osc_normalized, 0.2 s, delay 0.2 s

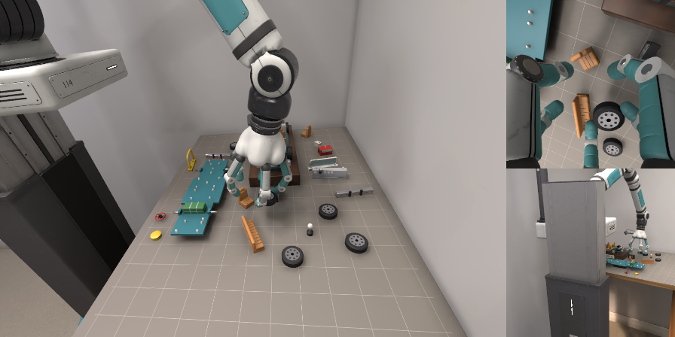R 536 -132 79, -24 7 -97, 72 -65 -23, 77, tips 0 -44 147, 41 -13 147, 27 39 147, -27 39 147, -41 -13 147. Base. Camera 571 -560 406, -6 84 -55, 99 0 -11

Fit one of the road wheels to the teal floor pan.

[-0.152, -0.040, 0.007, 0.165, 0.181, 0.245, 0.26, 0.000, 0.000, 0.000, 0.000, 0.000, 0.000, -0.004, -0.011, -0.003, 0.006, -0.008, -0.002, 0.000, 0.000, 0.000, 0.000, 0.000, 0.000]
